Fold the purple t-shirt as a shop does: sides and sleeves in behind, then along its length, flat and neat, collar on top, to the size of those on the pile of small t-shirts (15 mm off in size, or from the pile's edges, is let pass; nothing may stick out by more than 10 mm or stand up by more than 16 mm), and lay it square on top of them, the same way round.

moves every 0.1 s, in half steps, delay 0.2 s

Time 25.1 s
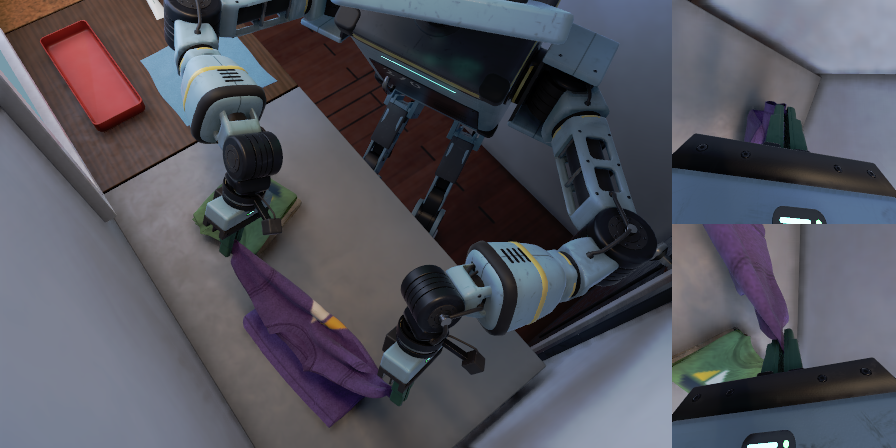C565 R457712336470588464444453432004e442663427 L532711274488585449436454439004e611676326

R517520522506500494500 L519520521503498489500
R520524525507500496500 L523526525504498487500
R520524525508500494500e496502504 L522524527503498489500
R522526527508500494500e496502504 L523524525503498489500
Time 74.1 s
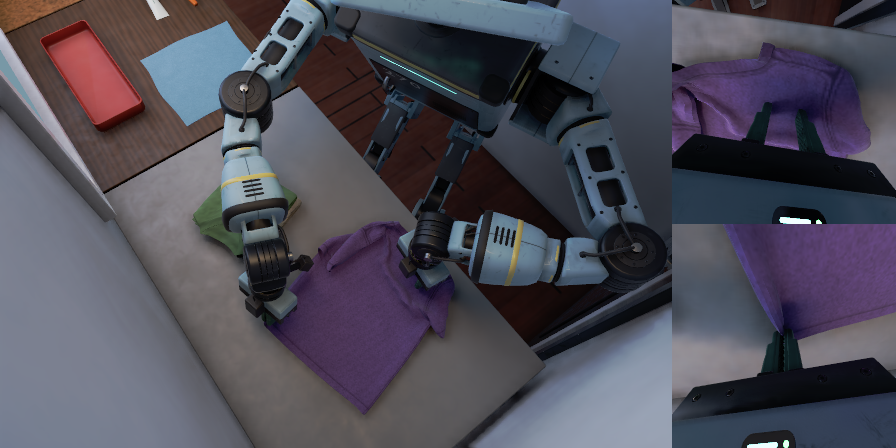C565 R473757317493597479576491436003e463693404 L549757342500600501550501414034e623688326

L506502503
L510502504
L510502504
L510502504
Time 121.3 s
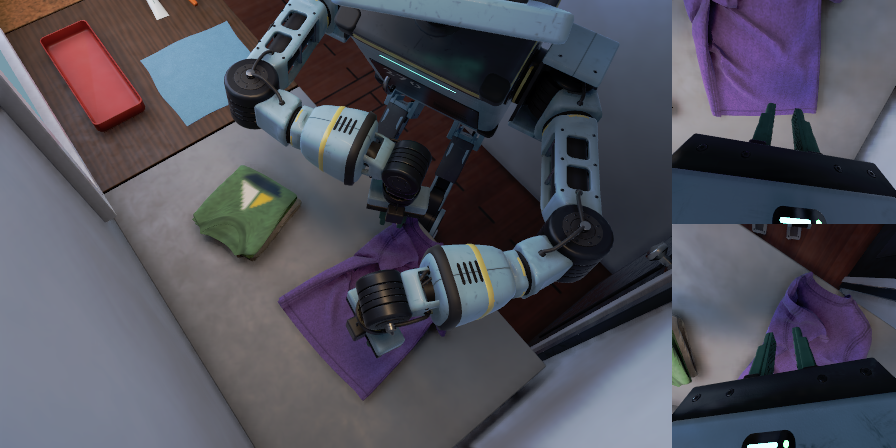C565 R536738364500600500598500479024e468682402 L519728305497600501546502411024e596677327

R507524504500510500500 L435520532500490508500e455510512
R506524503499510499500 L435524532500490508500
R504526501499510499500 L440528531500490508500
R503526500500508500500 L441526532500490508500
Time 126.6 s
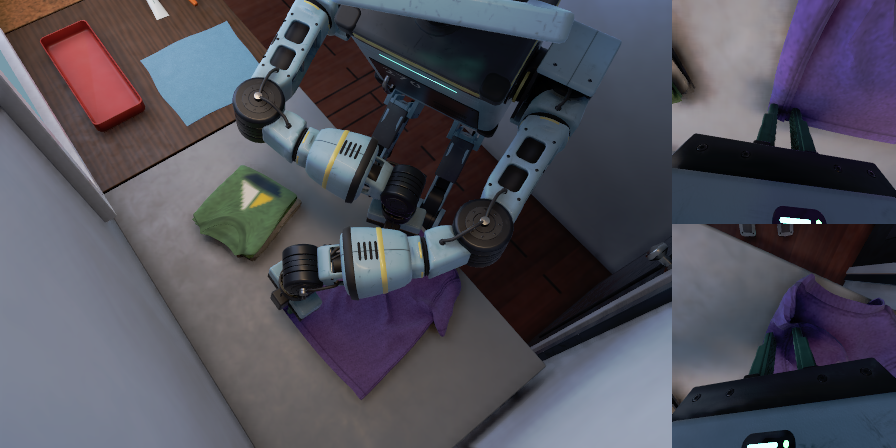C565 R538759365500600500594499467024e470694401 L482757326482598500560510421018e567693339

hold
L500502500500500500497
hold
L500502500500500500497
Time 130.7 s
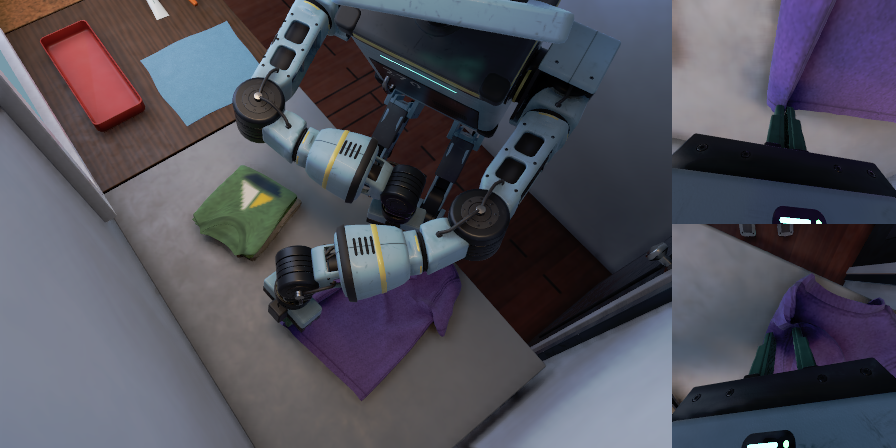C565 R538759365500600500594500467024e470694401 L483750316487599489568500427002e564688340

L511510489503498503500
L513510487504498504500
L511512489504498504500
L511514489503498503500
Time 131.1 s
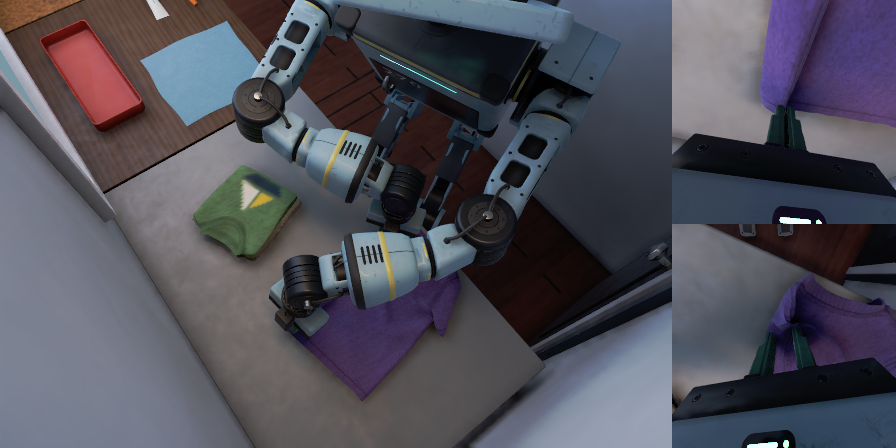C565 R538759365500600500594499467024e470694401 L486752312486599490570502429002e567689338

L510514490503498503500
L507510493
L503506497
hold
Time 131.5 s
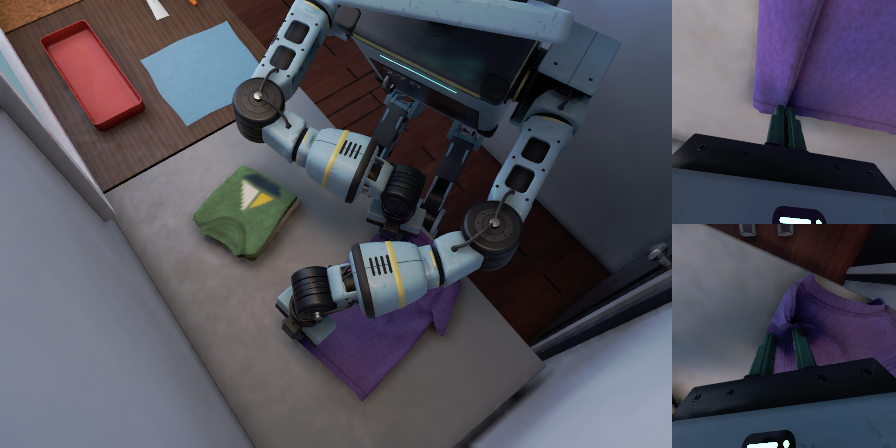C565 R538759365500600500594499467024e470694401 L488754310484598492571506430002e570692336

hold
hold
L504502496
L506506494
L506504494
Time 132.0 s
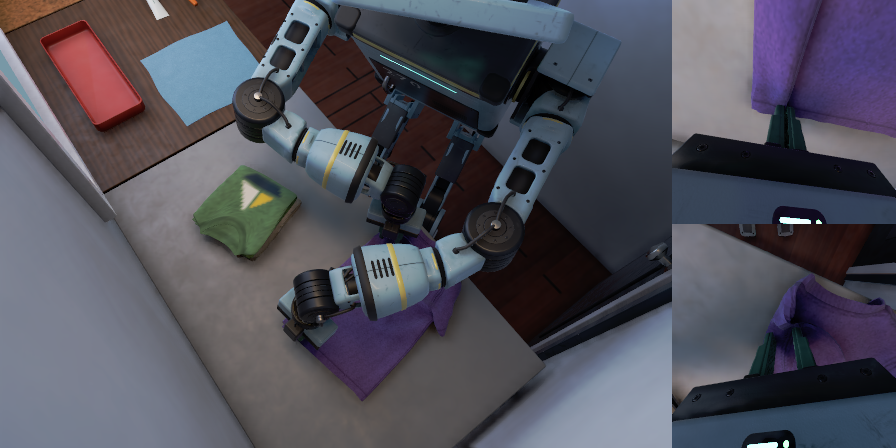C565 R538759365500600500594499467024e470694401 L489755309484598492571507430002e571692336

hold
L499500499
hold
hold
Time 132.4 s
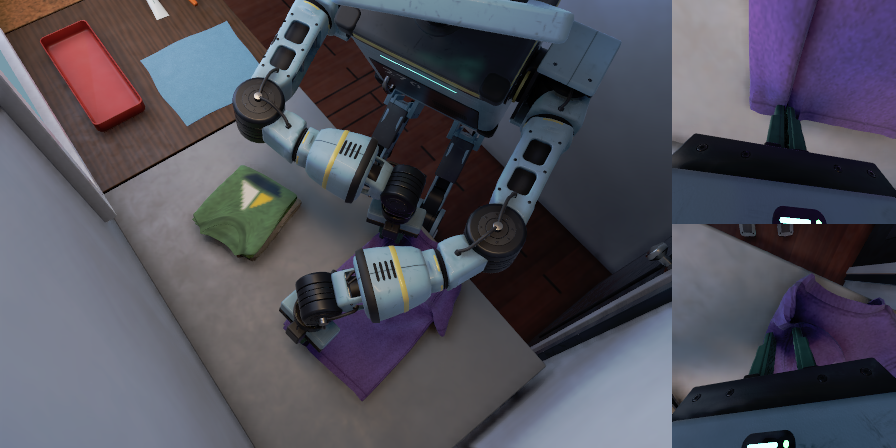C565 R538759365500600500594500467024e470694401 L490756308483598492571507430002e572692336

L501500499500500500520
hold
L500500500
hold
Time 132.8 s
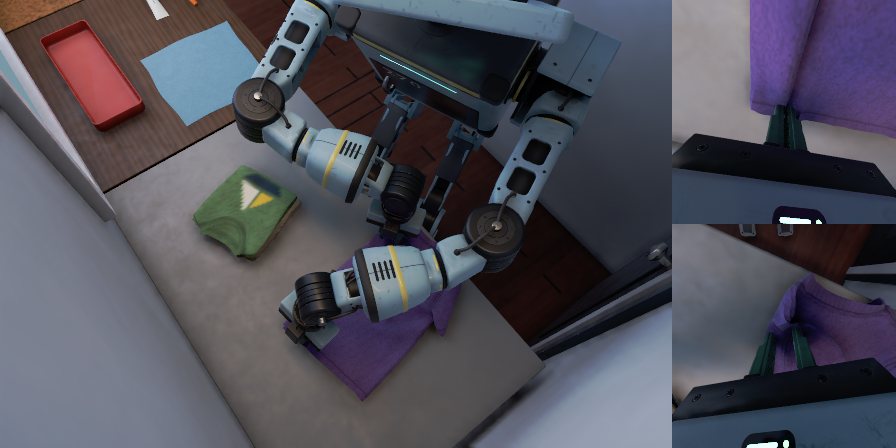C565 R538759365500600500594499467024e470694401 L489756308484598492571507430011e571693336

hold
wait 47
R500486500 L500486500
R500470500 L503470500e506478494
R500452500 L506456500e510470493
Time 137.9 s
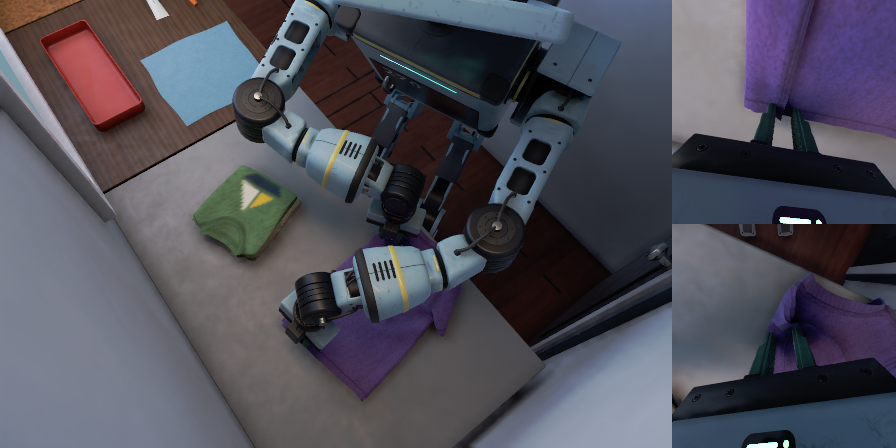C565 R538759365500600500594499467024e470694401 L489756308484598492571507430022e571692336

R500444500 L509452503e515470493
R500448500500502500500 L513452501501504496500
R499456501501504501500 L520460500500508492500
R496460501501504501500 L528466500500510489500
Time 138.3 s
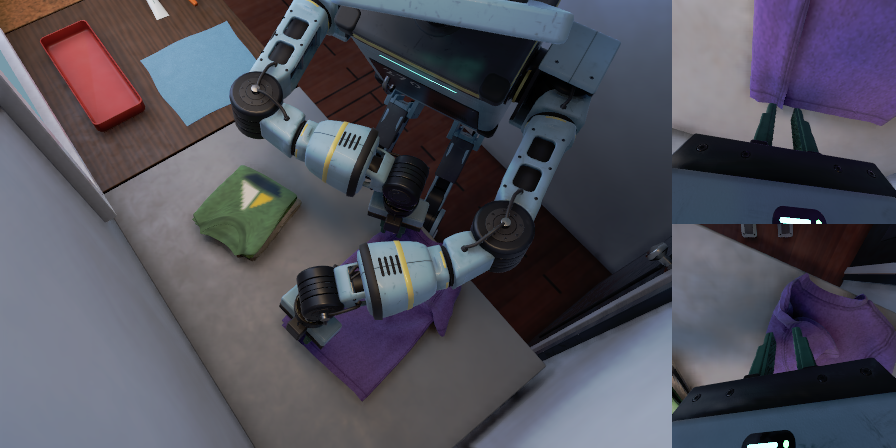C565 R538749365500600500594499467024e469689401 L491747309483598492571506430022e573687334

R496464501500504500500 L535468501498510487500
R494466503 L544470501498510487500
R493468504500504500500 L552470498498510487500
R492470506 L561472498500512489500
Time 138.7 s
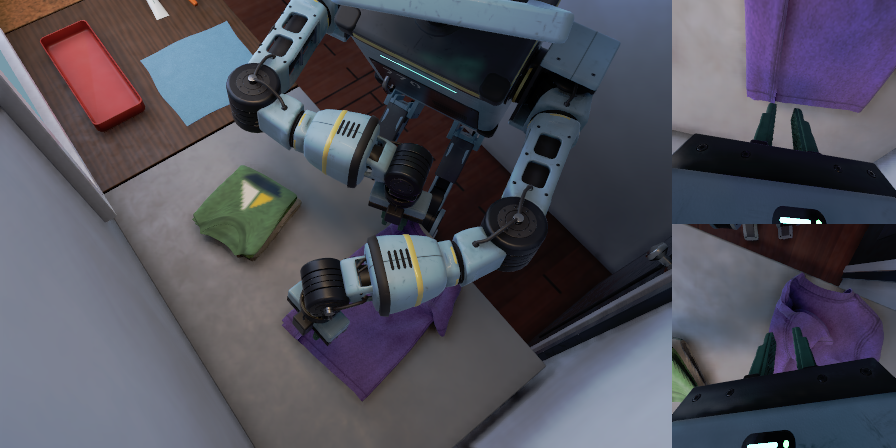C565 R537741365500600500593500464024e468684401 L496739309490599493566501425022e576682333

R490472507501504501500 L566476498500512489500e552476484
R489476506500504500500 L572478498498510487500e554474485
R487482507500504500500 L579482499498510487500e559480485
R486486509 L588486499501510487500e565486485
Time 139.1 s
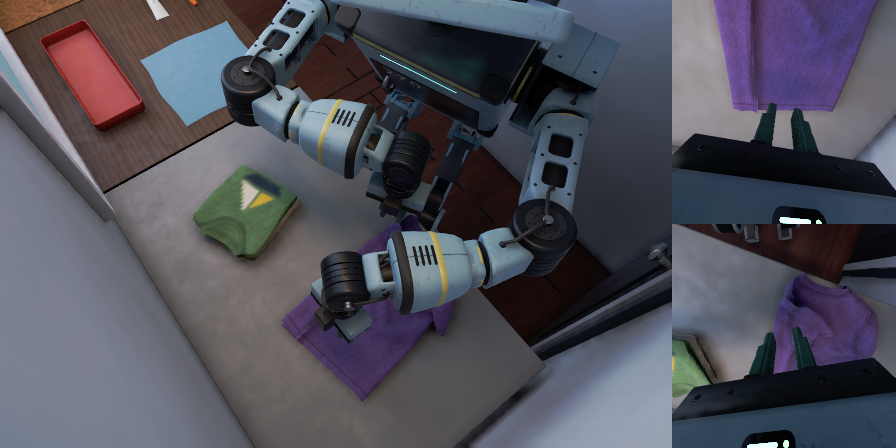C565 R535734366500600500592500461024e467680402 L509733308498600492560495420022e586677330

R486488509500504500500 L590488496500510489500e571488488
R489494506 L578494497500508489500e561494492
R490498504501502501500 L557496496500506492500e544494498
L530500498
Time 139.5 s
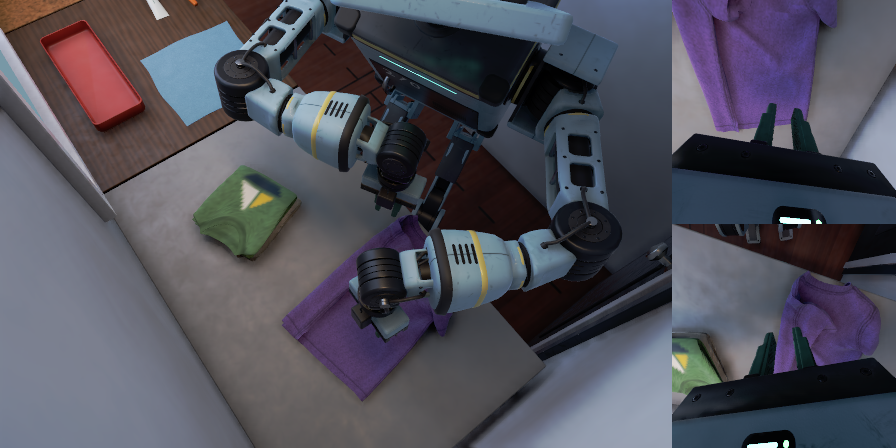C565 R532730368500600500591500459024e464679404 L528730308506599491553489416022e600674327

hold
hold
hold
R483500486499502499500 L509504508500496500512
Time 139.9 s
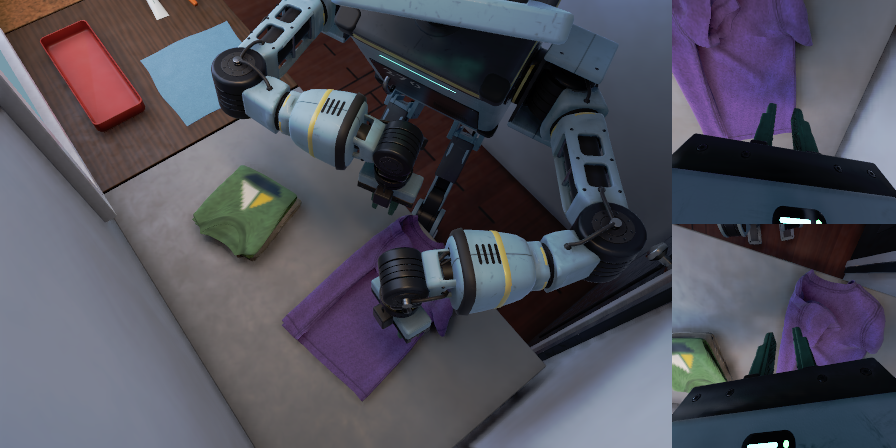C565 R531730369499600501591501458024e463679405 L536730308510599490550487414022e606673326

R461500468496506499500 L520508517499492501500
R438500451493508499500 L529510525497488500500
R423502439490510499500 L536512532497484500500
R417502433490512499500 L540514536497484500500
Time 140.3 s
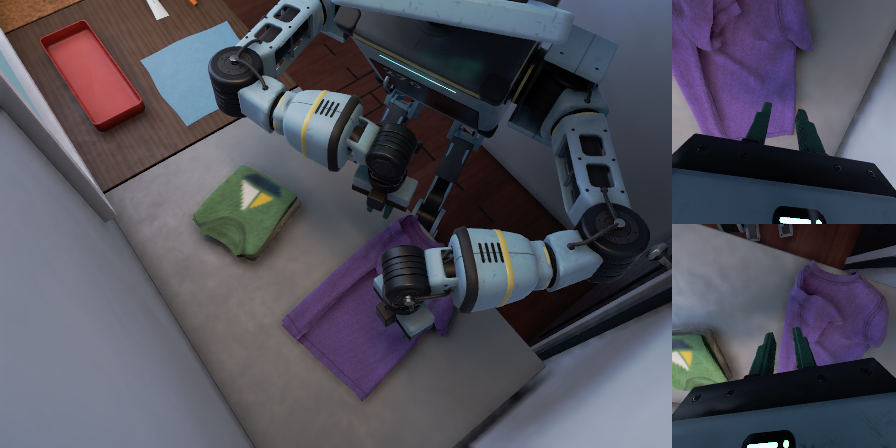C565 R527730365500600499590500456024e461679406 L538730309510599490552487416034e608673326

R416502432490512499500 L540514536497484500500
R416502432489510497500 L540514536497482500500e534500502
R418502435490510499500 L539514535497482500500e531500502
R434500447493510499500 L532510531497486500500e525502502
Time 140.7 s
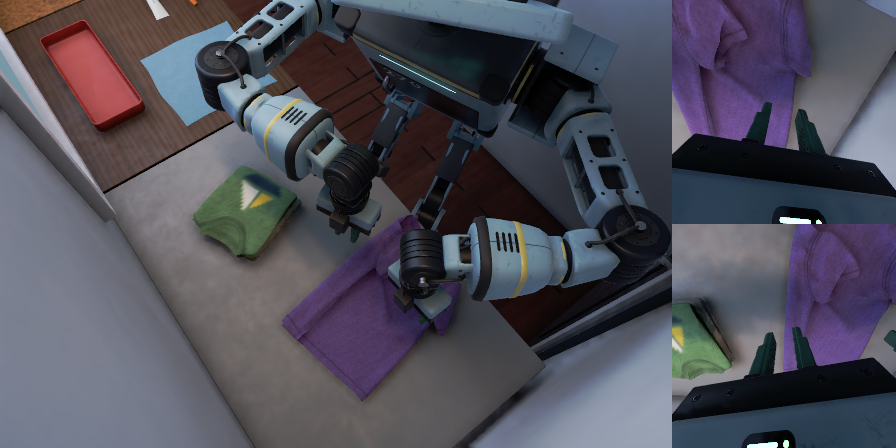C565 R510730351501600492586495449024e454680410 L546733317511599489562484423034e617674326

R453500463493506499500 L524508521499492499500e520498503
R474500481 L513504510500496500500e510500501
L503500503
R501500499500502500500
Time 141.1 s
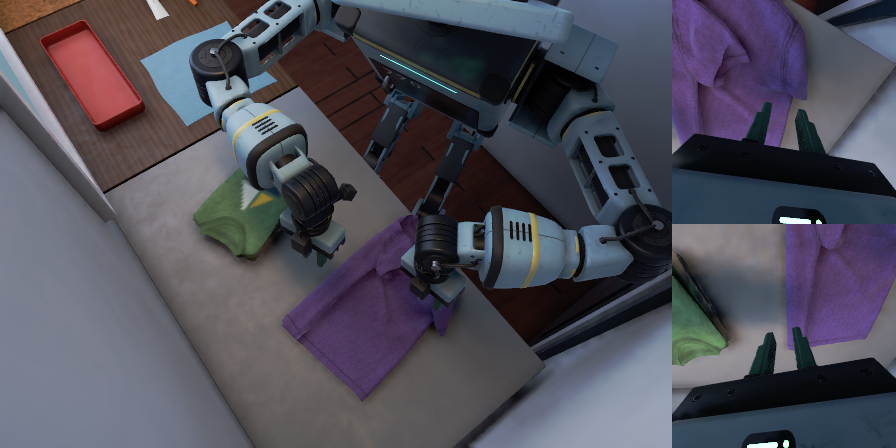C565 R495731340502599487583491444024e452681412 L553736323512598487570483430034e623674327

hold
hold
hold
R499500501 L497500500 B500500501
